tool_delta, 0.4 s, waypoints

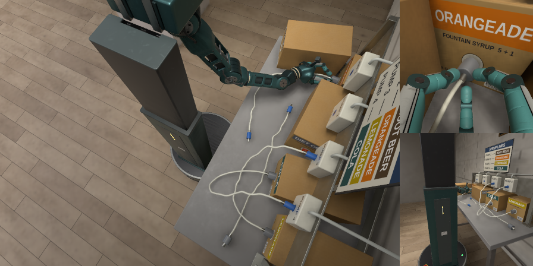R 501 962 596, 94 31 -13, -26 42 -87, 23, tips 0 -20 153, 17 10 153, -18 10 153. Base. Camera 1028, -11 94 33, 99 11 0

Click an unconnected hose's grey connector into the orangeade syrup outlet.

R500498502500500500483t500504499i495497498m506497498 B500500500
